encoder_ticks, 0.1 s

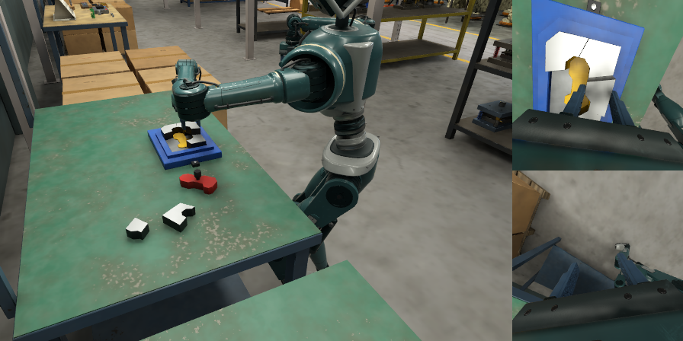R joints 90 95 -86 120 -88 94 -74, 322 -429 138, 0 -1 -100, -99 -16 0, 70. L joints 82 41 -86 99 -98 84 17, 487 163 77, 7 -7 -100, -64 -77 1, 43. Torso joints 409. Base. Camera -204 1137 632, 34 -77 -54, -91 -41 1
3077,3127,1070,3418,1046,3120,1210,70,2977,2520,1069,3173,938,3002,2245,43,409,0,0,2048

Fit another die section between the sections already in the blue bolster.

3077,3128,1070,3419,1046,3120,1210,70,2972,2521,1067,3174,934,2998,2245,33,409,0,0,2048
